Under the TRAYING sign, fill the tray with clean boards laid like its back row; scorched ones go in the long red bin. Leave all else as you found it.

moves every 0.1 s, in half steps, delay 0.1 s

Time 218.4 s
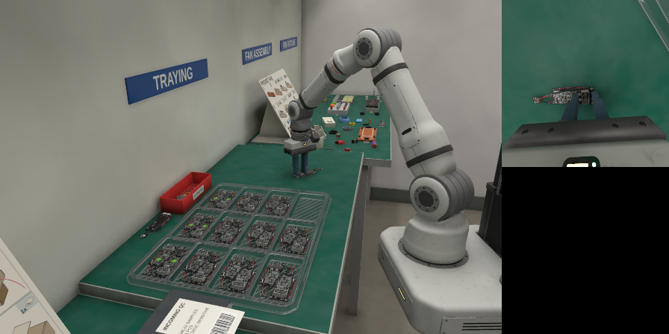C521 R540637577500600500416500445022e582524513

hold
R500496500
R500478500
R499460496500498500500
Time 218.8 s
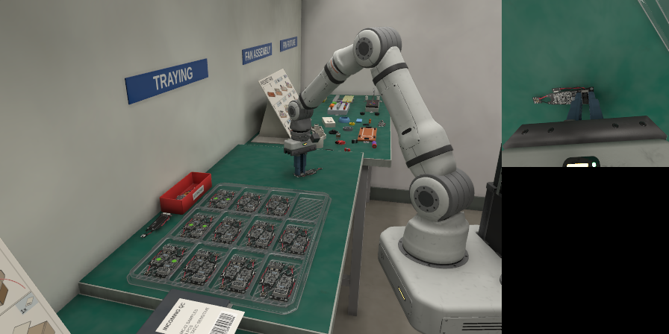C521 R540637577500600500416500445012e582524513

R499456472500494500500
R499466439500490500500
R498480408500484500500
R498492387499478499500
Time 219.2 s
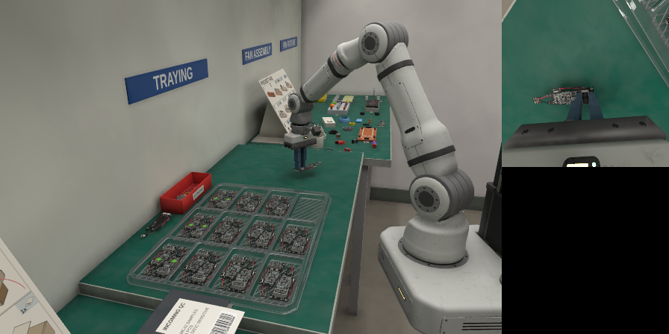C521 R540629572500600500418500442012e584520507

R498498378499474499500
R498500375497470500500
R498500375499468501500
R498500375499468501500
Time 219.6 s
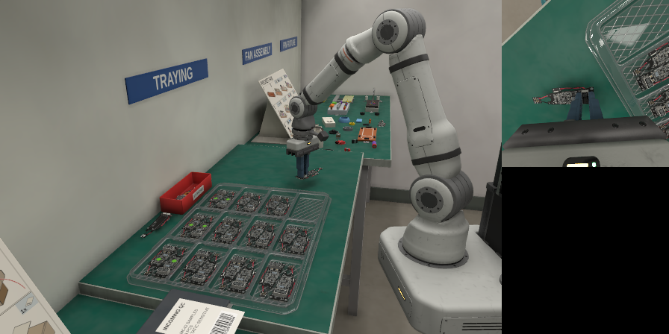C521 R539628548500600500430500429012e589513493

R498500375500468500500
R498500375499468499500
R497500377499470499500
R497500379497470500500
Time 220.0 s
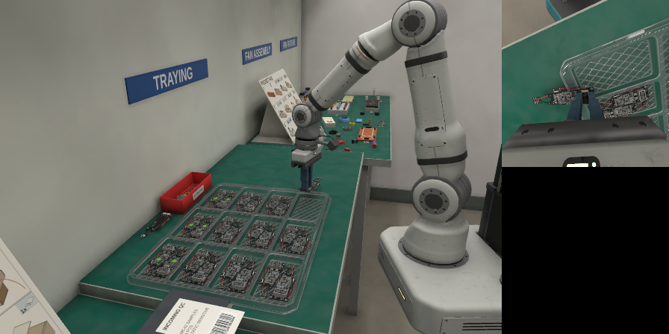C521 R539628523500600501447501415012e595509479

R499500394499472501500
R499502412499476501500
R496504436499484501500
R497506455497488500500
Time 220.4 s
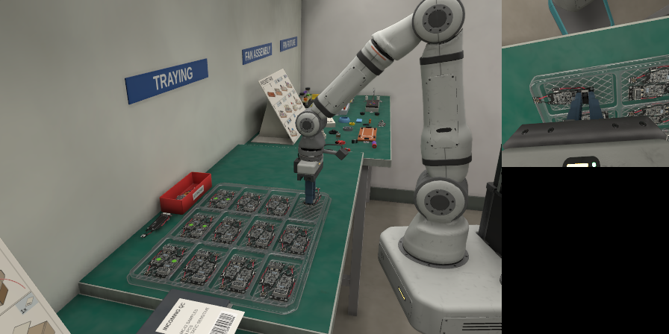C521 R539629501500600501464501407012e601507471

R498504477
hold
R500500500500500500500
hold
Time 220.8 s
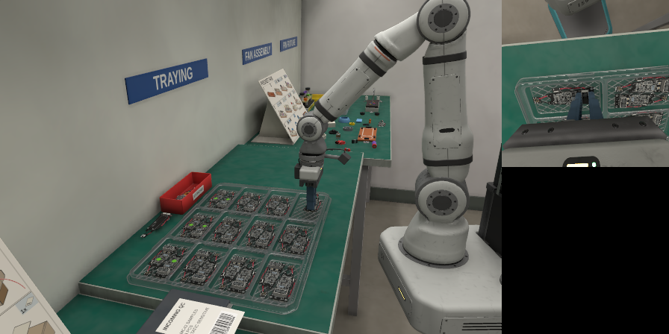C521 R538629495500600500470500405012e602507470

hold
R499514501
R497528503
R499536501
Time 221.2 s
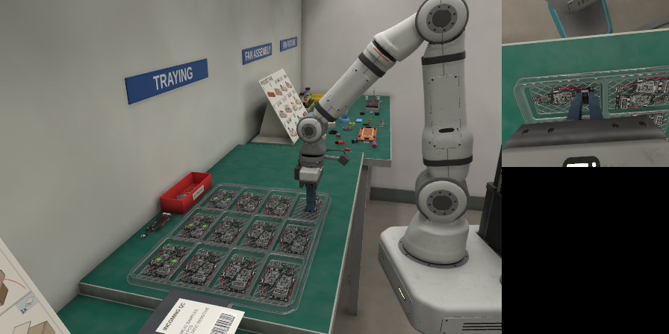C521 R538631495500600500470500405012e601507470

R500530500
R500516500
hold
hold
